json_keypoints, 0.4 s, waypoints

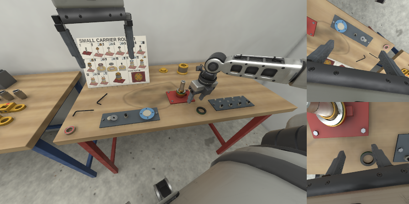R 368 -414 52, 12 -2 -99, -13 -99 0, 64. L 400 -53 321, 0 0 -100, 0 100 0, 110. Base. Camera 113 -37 421, 64 -32 -70, -45 -89 0
{"right": {"points": [353.3, -411.8, 171.4, 373.7, -372.4, 52.3, 362.5, -455.5, 52.4]}, "left": {"points": [400.3, -52.9, 440.5, 400.2, 12.0, 320.4, 400.3, -118.0, 320.6]}, "base": [0.0, 0.0, 0.000]}

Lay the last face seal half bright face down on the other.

{"right": {"points": [319.3, -430.3, 165.5, 324.9, -387.5, 45.5, 313.2, -473.6, 45.6]}, "left": {"points": [400.1, -53.0, 440.6, 400.1, 11.9, 320.5, 400.2, -118.1, 320.7]}}
